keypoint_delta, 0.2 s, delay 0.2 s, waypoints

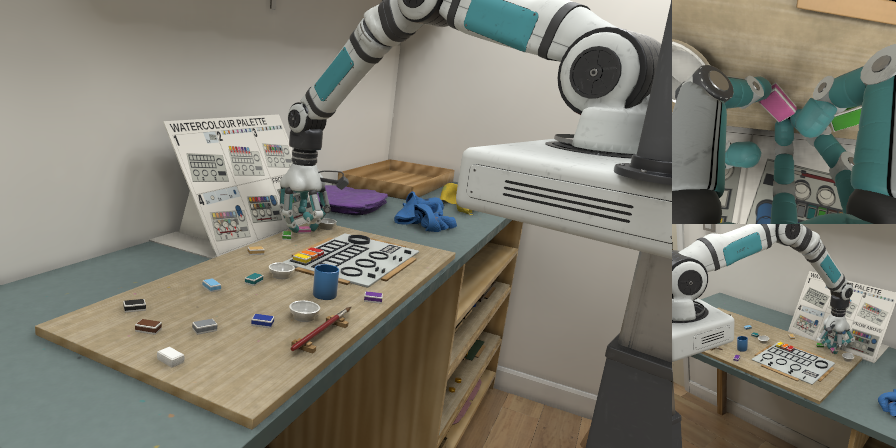R -54 374 1306, 0 100 0, -96 0 -27, 24, tips 0 -31 146, 26 -8 108, 8 12 147, -8 12 147, -26 -8 109. Base. Camera 406, 2 27 96, 100 -9 0

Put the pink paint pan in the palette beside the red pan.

R506477481486500494514500507t500508497i500500500m498495497r502495498l500500500 B500500500
